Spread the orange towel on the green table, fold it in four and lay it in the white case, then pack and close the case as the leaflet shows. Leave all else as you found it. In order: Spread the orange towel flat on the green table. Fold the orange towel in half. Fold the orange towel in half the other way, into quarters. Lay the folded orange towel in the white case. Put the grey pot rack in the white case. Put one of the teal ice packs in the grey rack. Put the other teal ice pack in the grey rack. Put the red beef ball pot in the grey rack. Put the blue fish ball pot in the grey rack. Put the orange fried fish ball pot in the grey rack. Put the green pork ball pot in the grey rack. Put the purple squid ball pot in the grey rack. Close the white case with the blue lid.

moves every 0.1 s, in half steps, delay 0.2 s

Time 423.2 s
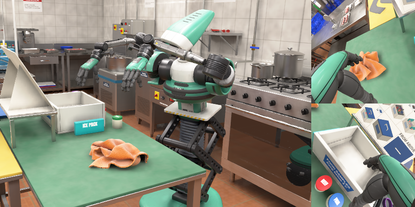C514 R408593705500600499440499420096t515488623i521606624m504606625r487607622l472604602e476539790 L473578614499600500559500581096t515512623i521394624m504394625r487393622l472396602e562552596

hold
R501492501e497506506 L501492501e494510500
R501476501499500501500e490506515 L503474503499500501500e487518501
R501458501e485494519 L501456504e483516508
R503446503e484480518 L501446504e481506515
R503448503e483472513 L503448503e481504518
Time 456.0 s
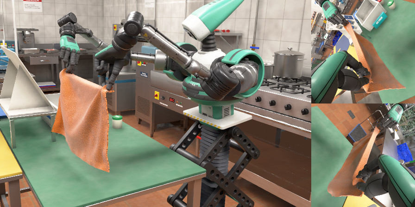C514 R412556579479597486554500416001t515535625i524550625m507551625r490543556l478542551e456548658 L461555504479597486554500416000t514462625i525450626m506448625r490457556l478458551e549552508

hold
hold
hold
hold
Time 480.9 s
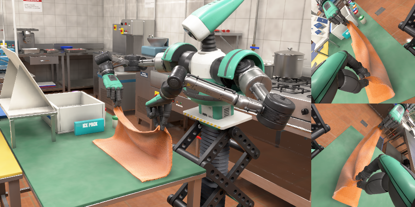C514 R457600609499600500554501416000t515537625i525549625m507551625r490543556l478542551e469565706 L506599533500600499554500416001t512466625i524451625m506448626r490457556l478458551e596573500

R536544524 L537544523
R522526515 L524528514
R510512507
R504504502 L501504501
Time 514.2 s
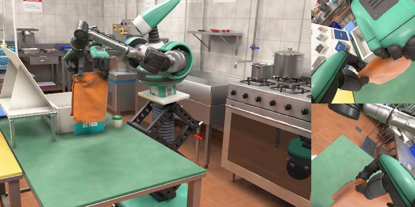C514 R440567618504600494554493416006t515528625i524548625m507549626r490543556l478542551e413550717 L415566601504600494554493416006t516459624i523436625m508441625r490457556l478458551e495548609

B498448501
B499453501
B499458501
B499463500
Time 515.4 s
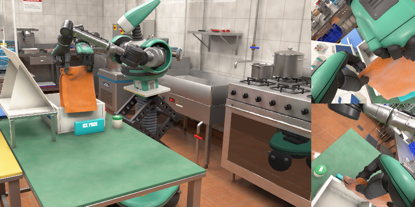C514 R417567657504600494554493416006t515528625i524548625m507549626r490543556l478542551e389550756 L392566641504600494554493416006t516459624i523436625m508441625r490457556l478458551e471548649

hold
hold
hold
R498508504 L498508504
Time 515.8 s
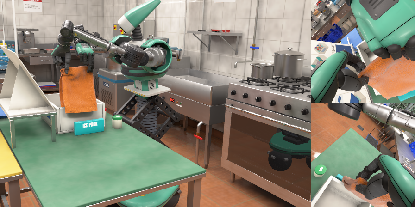C514 R417567657503600494554493416006t515528625i524548625m507549626r490543556l478542551e389550756 L392566640504600495554493416006t516459624i523436625m508441625r490457556l478458551e471548649

R497520511e484506518 L495520513
R493540522499500499500e470512533 L489540524499500499500
R489556532497500497500e463528542 L482556533496500498500
R483570540496500496500e461546549 L479570542496500498500
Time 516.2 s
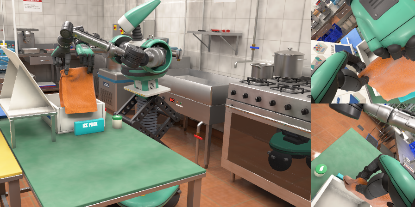C514 R417569658503600494554493416006t515528625i524548625m507549626r490543556l478542551e387551758 L392568641504600495554493416006t516459624i523436625m508441625r490457556l478458551e472549648

R481578545 L477576546496500498500
R477574549497500497500 L474574549
R474572551 L470570553
R470568553 L467566553
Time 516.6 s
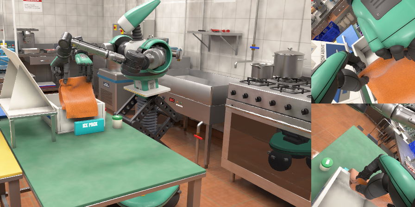C514 R413583665505600492554490416006t515528625i524548625m507549626r490543556l478542551e379559768 L387582649505599492554490417006t516459624i523436625m508441625r490457556l478458551e472556648

R468564554503498500500 L465564554
R468558557504498502500 L467560555503500503500
R468554557506500503500 L468552557506500503500e481522512
R469548558507500505500 L469546558508500506500e484522512
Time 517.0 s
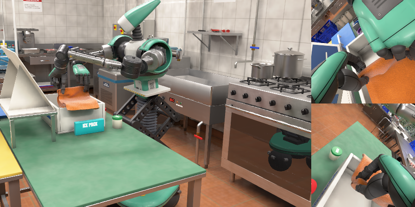C514 R407598676506599491554489417006t515528625i524548625m507549626r490543556l478542551e374569780 L380597660506599491554490417006t516459624i523436625m508441625r490457556l478458551e469562650

R471546560511500506500 L469546558510500507500e485526514
R472550558517500509500 L471550557515500510500
R474556554521500514500 L474556554519500512500
R476558547522500515500 L477558549522500515500
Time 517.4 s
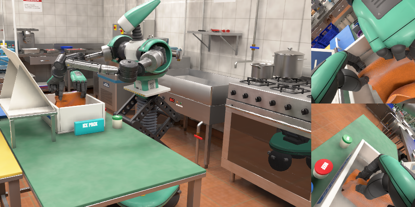C514 R400608689502600496555495416006t515528625i524548625m507549626r490543556l478542551e372573792 L374608672502600497554496416006t516459624i523436625m508441625r490457556l478458551e465568653

R479558542524500514500 L480558543522498515500
R484558536521500514500 L483556535521498514500
R488552528517500512500 L486554529518500513500
R491540519512500508500 L491542519512500510500
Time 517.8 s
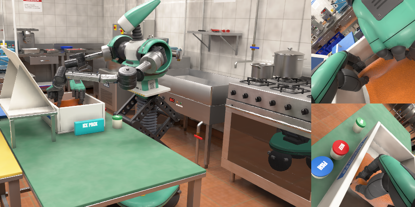C514 R394621700493599512554513417005t515527625i524548625m506548626r490543556l478542551e371574796 L368620683493599511554513417006t516459624i523436625m508440625r490457556l478458551e465578656

R495528513510500505500 L495528513508500506500i498515495
R498514507 L497512506
Lt503470484
L500502500
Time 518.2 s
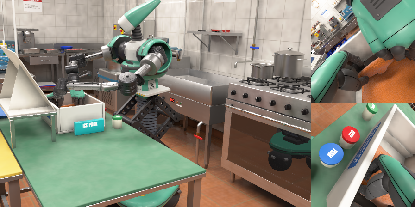C514 R392630705487597521553525419005t515527625i524548625m506547626r490543556l478542551e372575796 L365629688486597521553525419006t516459623i523436625m508440625r490457556l478458551e465585659

L500502500
R500500500
Rt504540484i494484492m498484490 Lt503471485
Rt502526493i498498499m499498497r500499502l500499501 Lt502482491i499509497m498509495r500501502l500501501
Rt500495500i503524503m501526502r500499504l501498505 Lt500505499i500498500m498495499r500501503l501501502
Rt500473500i502545501m501543501r500498508l501498508 Lt499521501i501490500m499486500r500502508l501502507
Rt500467498i500539499m500538499r500499505 Lt499524501i501489500m500485500r500501505l501502505
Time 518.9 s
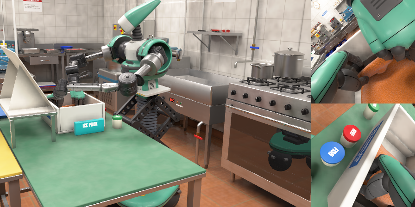C514 R392630705487597522553525419006t515528625i524549625m506548626r490542556l478542551e372575796 L365629689486597522553526419006t516459623i523435625m508440625r490457556l478458551e465585659

Rt500473498i498521498m499528497 Lt499522501i501491500m500488500l500501503
Rt500490498i498509498m499524495r500500502l500500502 Lt499515500i500497500m500496500r500500502l500500502
Rt499493499i499504499m499519496
R497502503501500501500t502492499m500514497r500500502 Li500501500r500500502
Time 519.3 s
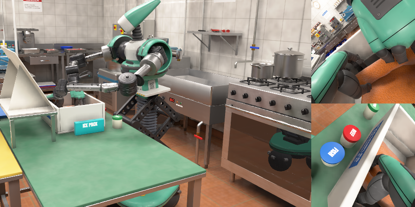C514 R392630705487597521553525419071t515504625i525591626m506589625r490541563l479539558e372575796 L365629689486597522553526419040t515480624i524424625m507425625r490459563l478461557e465585659

R499500501t501491499r500500502 L500498500m500501500r500500502l501500501
R500498500t501490499m501503501 L500496497t500502500
R501490499t500489498m501500501 L502490496t500501500r500501501
R503482497m501498502 L503482494t500499500l500500501
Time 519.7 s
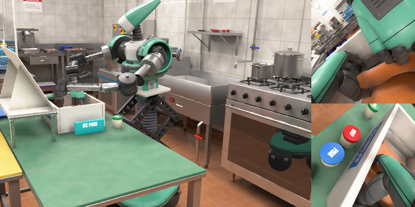C514 R392630705486597521553526419082t515503625i524596625m505605622r490540565l479539560e372575795 L365629689486597521553526419048t515487624i524424625m506424625r490459565l478461559e465585659

R505468493t500490498m501497502 L506468492t499498500e508484485
R508456488t500501500m501495502 L509456489t500498500m500501500e511478482
R508440485t500505501m500493502 L509442486t501489499i499505500m500505499r500500498l500500498e511474482
R509428486m500494501 L508428488t501481497i499509499m500509498r500500497l501500497
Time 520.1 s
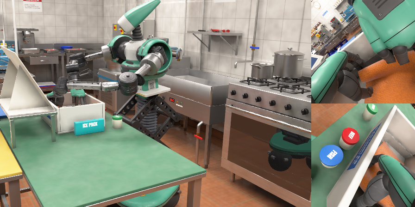C514 R393626704486597522553526419091t515493623i524595625m506603624r490540566l479539560e371574794 L366625687486597522553526419047t515486624i524424625m506425625r490460566l479461560e466584658

R506426492 L506426492t500499500i500500501m500500501r500500501l501500500
R501430499 L503430497t499505501i500496500m500495501r500500502
R497448503e496472498 L501448499l500500502
R493466507499500499500 L506462495500498500500
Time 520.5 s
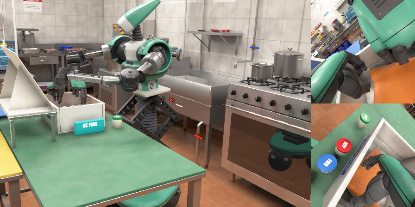C514 R394613701486597522553526419083t515497624i524595625m507596625r490540566l479539560e371568791 L368612685486597521553526419028t516473623i523430625m506431624r490460564l479461558e467578654

R478476526496500498500 L523466481499494499500
R461480547494500497500 L544460465496488496500
R445480564493500495500 L558452451493484495500e564472466
R436480575493500495500 L569448445493484495500e572468466
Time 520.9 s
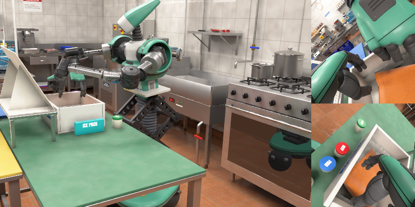C514 R392604703487597520553524419083t515498624i524595625m507596625r490540566l479539560e370564793 L370602683486597521554525420042t515482624i523425625m506424625r490460566l479461560e469575652

R432480580493500495500 L573446440495482494500e576468470
R433486581493500493500 L573448440493482493500e573470476
R430494581493500493500 L573448440493482493500e570466481
R430506581492500494500 L573448440495482491500e567468487
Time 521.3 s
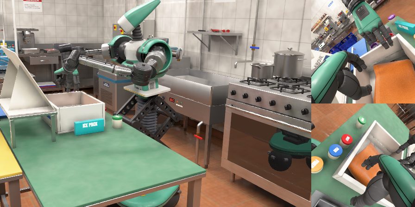C514 R379600718490598515553518417083t515498624i524595625m507596625r490540566l479539560e368565811 L384592672487598514565520426042t515482624i523425625m506424625r490460566l479461560e484569645

R433520578493500495500 L572446439495482491500
R435532577493500495500 L572446439495482491500
R436540573493500495500 L572446439493482493500
R438546571493500495500 L572448439495482491500
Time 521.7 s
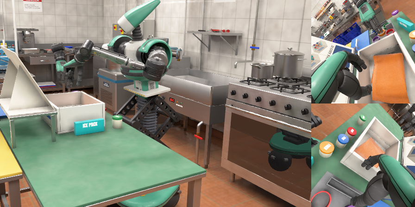C514 R365601735494599509554511417083t515498624i524595625m507596625r490540566l479539560e372566829 L399581659490599508575513435042t515482624i523425625m506424625r490460566l479461560e499562642

R438548571493500495500 L572448439495482491500
R439550570493500495500e517502533 L570448440495482491500
R453552558493500495500e513502523 L564452446496484493500
R466554540e509506513 L556460454496486493500
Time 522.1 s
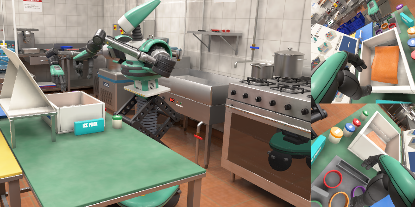C514 R352611750498600503555504416083t515498624i524595625m507596625r490540566l479539560e377568840 L415570645495600503583506445042t515482624i523425625m506424625r490460566l479461560e510557642

R484546521 L538472467497490494500
R493530507 L522484480499494496500
R500514500500500500500 L510492490
hold
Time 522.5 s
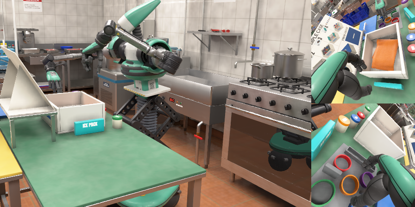C514 R344621759500600500555500416083t515498624i524595625m507596625r490540566l479539560e379569844 L426562636499600500589501454042t515482624i523425625m506424625r490460566l479461560e516554643

hold
L500498500
hold
L500500500
hold
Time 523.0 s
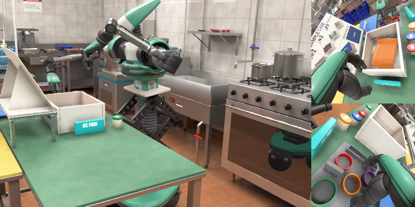C514 R344623759500600500555500416083t515498624i524595625m507596625r490540566l479539560e379569844 L428561635500600500589500455042t515482624i523425625m506424625r490460566l479461560e517554643

R500498497 L501500499
hold
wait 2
R500488500t500507500i500494500m500494500 L494506508500502500500t500504500i500496500m500496500
R501474499t500512500i500488500m500489500 L489514521500506500500
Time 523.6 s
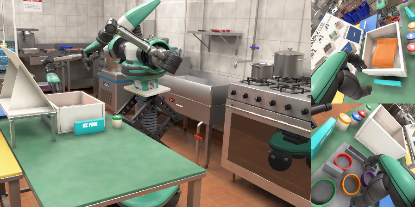C514 R344623759500600500555500416083t515498624i524595625m507596625r490540566l479539560e379569843 L428561634500600500589500455042t515482624i523425625m506424625r490460566l479461560e517554643

R505452485501502501500t500513500i500488500m500488500 L479528539500514500500
R511436468504504502500t500512500i500488500m500488500 L471540554501518501500
R522436439506506503500t500511500i500488500m500488500 L463552569503524503500
R530444415508510503500t500510500i500488500m500488500 L457560578503526503500
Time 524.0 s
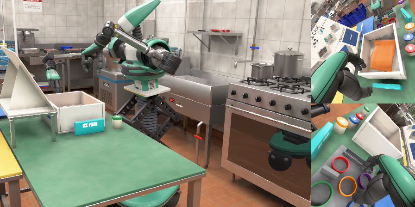C514 R345616757499600500554501416059t515510624i524583625m507584625r490540566l479539560e378568843 L425565640500600500586500449049t514485624i523421625m506421625r490460566l479461560e516555643

R535452402510512505500t500509500i500495500m500495500e470490435 L456562582501528501500e472516496
R535460399508512506500t500502500i500496500m500495500e470486427 L456562582501528501500
R535472397508510506500t500502500 L456560582503528503500
R536484395510512505500t500499500i500499500m500499500 L456560582503526503500
